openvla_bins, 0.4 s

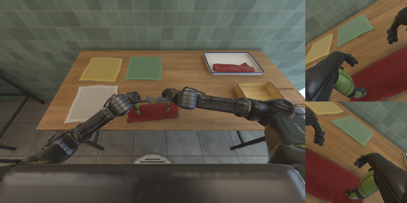R 72 9 620, -15 53 83, -12 -85 52, 72, tips 15 4 125, 23 90 125, 6 90 126, -10 40 66, -21 39 60. L -78 24 610, 16 52 84, 11 84 -54, 72, tips 15 -4 124, 23 -90 126, 7 -90 125, -10 -40 66, -21 -40 59. Base. Head 0 57. Camera 586, 0 -54 -84

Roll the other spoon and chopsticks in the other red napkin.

128 130 131 126 129 129 160 128 132 128 128 122 128 128 123 128 128 128 128 128 128 128 127 130 132 128 128 128 161 128 123 128 128 132 128 128 133 128 128 128 128 128 128 128 128 128 128 128 128
